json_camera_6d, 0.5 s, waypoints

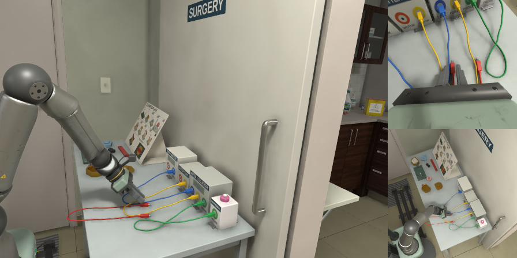R -199 260 994, 60 73 31, 18 25 -95, 17. Camera 549, 5 -97 -25
{"arm": {"position": [-0.199, 0.260, 0.994], "rotation": [0.775, -0.631, -0.019, 0.184, 0.255, -0.949], "gripper": 0.017}}

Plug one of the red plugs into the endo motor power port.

{"arm": {"position": [-0.192, 0.275, 0.999], "rotation": [0.775, -0.632, -0.019, 0.184, 0.255, -0.949], "gripper": 0.017}}
